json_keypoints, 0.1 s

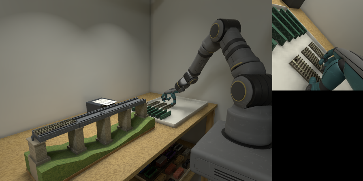R 499 -241 870, 12 0 -99, 99 0 12, 23, tips 13 15 91, 13 65 92, 5 37 62. Base. Camera 6 622 1181, 64 -74 -23, -76 -65 -1
{"arm": {"points": [484.6, -241.5, 989.5, 477.4, -241.5, 867.8, 520.5, -241.4, 873.0], "thumb": [13.4, 14.5, 90.9], "index": [13.3, 64.6, 91.7], "middle": [5.1, 36.6, 62.3]}, "base": [0.0, 0.0, 0.000]}

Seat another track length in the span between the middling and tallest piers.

{"arm": {"points": [484.3, -241.5, 987.3, 477.2, -241.5, 865.5, 520.2, -241.4, 870.7], "thumb": [12.6, 13.8, 90.9], "index": [13.2, 64.5, 91.7], "middle": [5.1, 36.6, 62.4]}, "base": [-0.2, 0.1, 0.000]}
